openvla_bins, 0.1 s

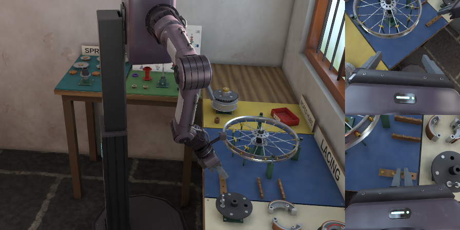R 194 224 1413, 58 72 38, 12 38 -92, 7. L 135 -59 1667, 42 90 -2, -72 33 -61, 110. Base. Camera 952, 4 -87 -50

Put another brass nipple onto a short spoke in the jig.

127 122 129 112 109 115 0 128 128 128 128 128 128 255 128 128 128
